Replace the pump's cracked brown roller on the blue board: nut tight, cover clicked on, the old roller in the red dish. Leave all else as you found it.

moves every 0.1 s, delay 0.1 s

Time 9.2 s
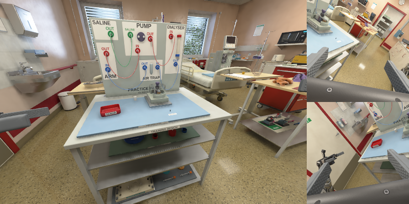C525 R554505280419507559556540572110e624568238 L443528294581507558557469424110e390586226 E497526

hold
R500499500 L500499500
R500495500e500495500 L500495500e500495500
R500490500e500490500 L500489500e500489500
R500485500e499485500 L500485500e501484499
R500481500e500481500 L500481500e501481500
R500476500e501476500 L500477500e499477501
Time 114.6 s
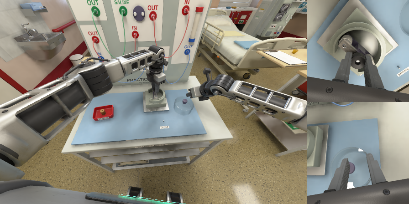C548 R554602356484579559596500527033e612552271 L504603366500600500550500414024e458543311 E506548

L500501501500558500500
L499501501500558500500
L499501501500559500500
L500501501500559500500
L500501501500558500500
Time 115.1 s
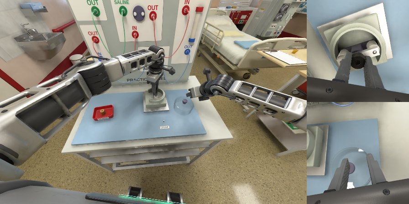C548 R554602356484579559596500527033e612552271 L504603366500600500446500416024e458542311 E506548

L500501501500558500500
L499501501500555500500
L499501501500536500500
hold
hold
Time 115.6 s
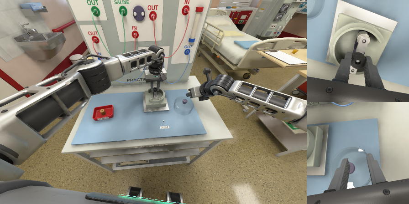C548 R554602356484579559596500527033e612552271 L504603366500600500402500482024e458541311 E506548

hold
L500501500500516501500
L500501500500530501500
L500501500500535500500
L500501500500533500500
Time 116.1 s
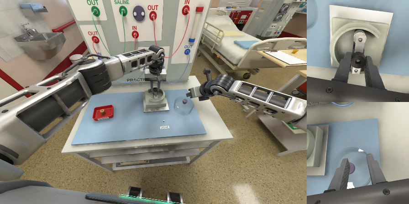C548 R554602356484579559596500527033e612552271 L504603366500600500400500508026e458541311 E506548

L499501500500522500500
hold
hold
hold
R493505498500499500518
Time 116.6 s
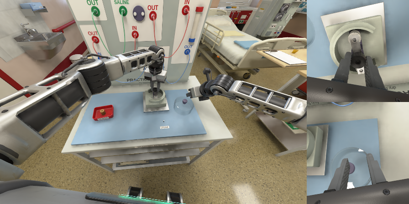C548 R554602356484579559596500527033e612552271 L504603366500600500405500532025e458541311 E506548

R487510496
R484515495
R486517496
R491518497e494506503
R496517499
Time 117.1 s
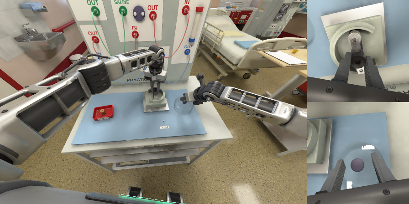C548 R548609354483579559596500527051e609555272 L504603366500600500405500532025e458541311 E506548

R498513500
R499510500
hold
hold
R500500500
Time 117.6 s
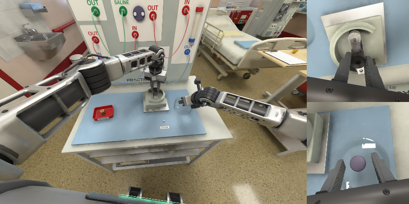C548 R547615354483579559596500527051e608558273 L504604366500600500405500532025e458541311 E506548

hold
R500500500500500500460 L499501500500501500518
R500500500500500500460
R500500500500500500460
R500500500500500500490 L500500500500500500500
R500500500500500500490 L501498500
R500500500500500500490 L500492500500499500500
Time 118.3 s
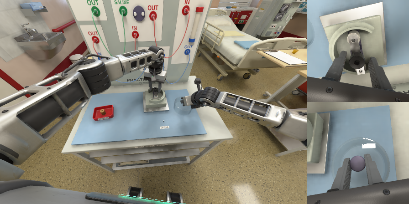C548 R547615354483579559596500527026e608558272 L504604366500600500406500533043e458541311 E506548

L499486499500497500500
L494483499500489500500
L488482499500479500500e482497502
L481487498500466500500
R500498500 L476493497500456500500
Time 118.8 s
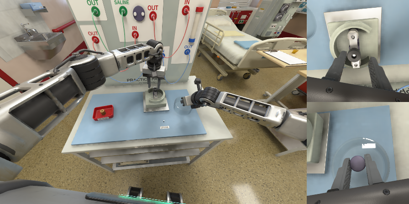C548 R547615354483579559596500527026e608558272 L501597366500600500401500517043e453538312 E506548

R500492500 L474495497500452500500
R500483500 L473495496500450500500
R500470500 L473495496500450500500
R499460500 L473495497500450500500
R493456502 L473495497500450499500
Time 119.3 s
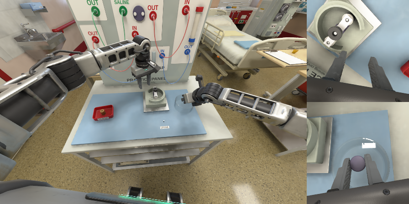C548 R547608354483579559596500527026e609555273 L487593364500600501425500434043e437539312 E506548

R485457505500499500500 L473496497500450497500
R471464509500498500500e484485523 L474496498503451493500
R458471513500497500500 L474495499506452489500
R449476516500496499500 L473495499508453486500
R445479517500496500500 L473495500510454484500
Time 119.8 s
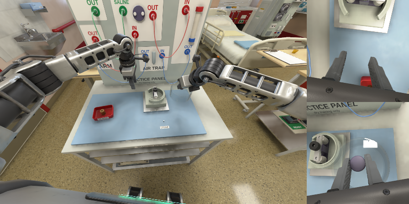C548 R535587357482579558595500530026e603547282 L473590363508599507507507401043e419541306 E506548

R445480516501496500500 L473494501511454484500
R448483515501496500500 L472493501512454483500
R457493513500497500500 L471493501512455483500
R468506510500498500500 L472493501510458484500
R483520506 L477495501508465487500
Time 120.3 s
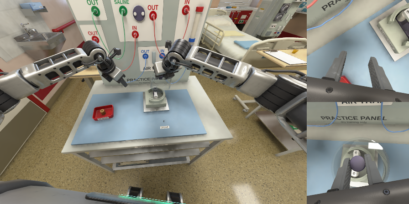C548 R507578365478580556593500537026e580543296 L457587363517590541582510444043e396545291 E506548

R494530502 L483497501506474491500
R499528500 L491498501503486495500
R500519500
R500509500
hold
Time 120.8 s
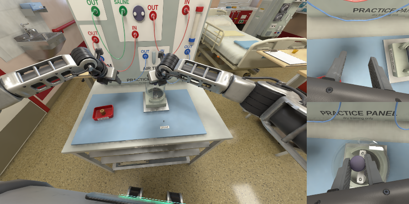C548 R502590367477579556593500538026e575549296 L449585363511583554598500481043e391546285 E506548

R500500499
hold
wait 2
R500502500
R501504500
R500507500
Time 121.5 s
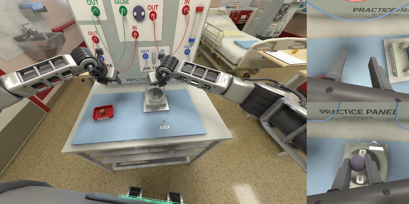C548 R502591367478579556593500537026e575549296 L449585363511583554598500480043e391546285 E506548

R500509500500499501500
R500511500
R501512500
R500514500
R500519500
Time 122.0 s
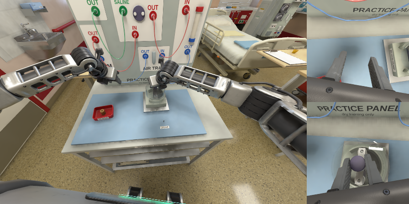C548 R503596367476579557592500538026e575552295 L449585364511583554598500480043e391546285 E506548

R500525499
R501528499
R501529499 L499502502500500500500
hold
L500502503
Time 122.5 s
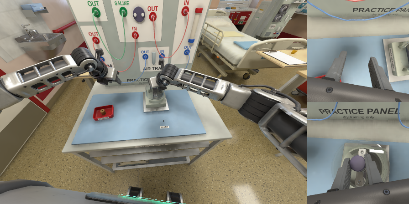C548 R502596368475576560592500538027e576554296 L449585364511583555598500480043e390546286 E506548

hold
R501525499
R501513499
R500501499
R500498499
L500499500
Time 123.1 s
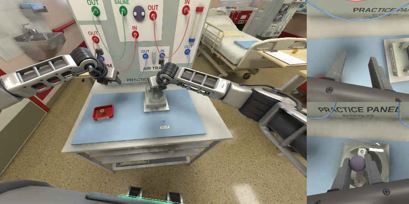C548 R503596367476578557592500538026e576552295 L450585363511583554598500480043e391546285 E506548

hold
hold
R500498499500500500526
hold
hold
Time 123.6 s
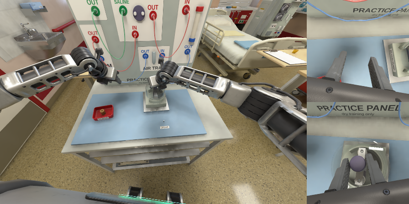C548 R502596367476579556592500538047e575552295 L449585363511583555598500480043e391546285 E506548

hold
R500500500
R500494500e501493502
R501488500
R506482500
R514479500
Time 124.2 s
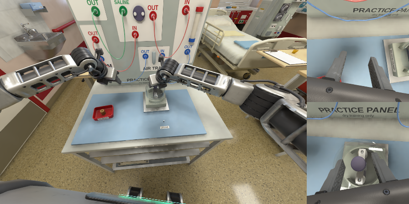C548 R503593367476579556592500538052e576550296 L449585363511583555598500480043e391546285 E506548

R527480500
R537483500
R546486500
R550486500
R550488499
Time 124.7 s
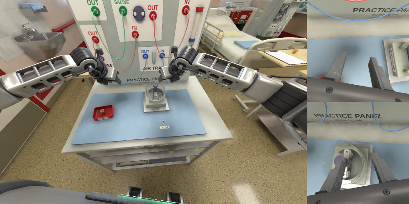C548 R519583367476579556592500538052e589545292 L449585363511583555598500480043e391546285 E506548

R547489499
R538491500
R527493500
R514497500
hold
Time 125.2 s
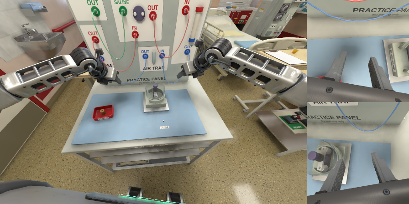C548 R541578367476579556592500538052e603543283 L449585363511583555598500480043e391546285 E506548

hold
hold
R500500500
hold
hold
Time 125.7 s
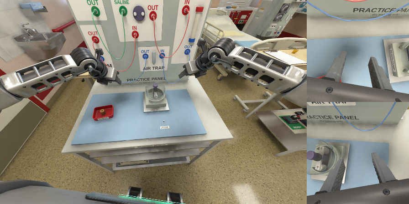C548 R542577367476579556592500538052e604542283 L449585363511583555598500480043e391546285 E506548

hold
hold
hold
hold
hold
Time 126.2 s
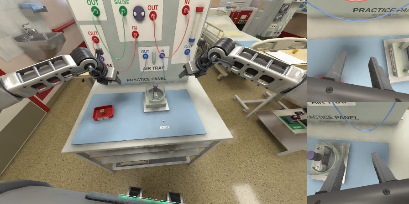C548 R542577367476579556592500538052e604542283 L449585363511583555598500480043e391546285 E506548

done
